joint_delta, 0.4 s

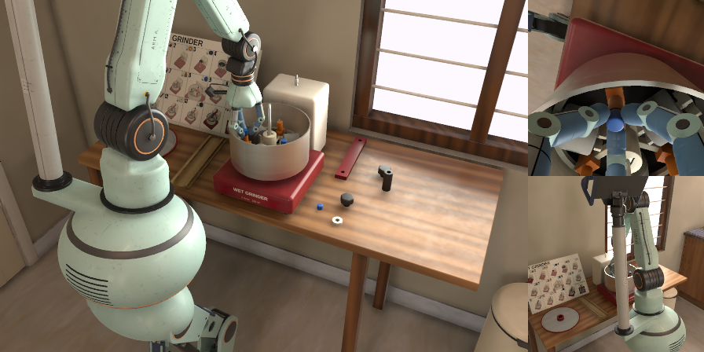R joints 14 11 132 3 30 -6, 324 -84 187, 0 0 -100, 98 -18 0, 13, tips 0 -15 146, 12 7 146, -12 7 146. Torso joints 278. Base. Camera -765 -689 979, 71 36 -61, 44 -90 -2

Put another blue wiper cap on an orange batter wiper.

R500500500500500500511t500495500i505503500m495503500 B500500500
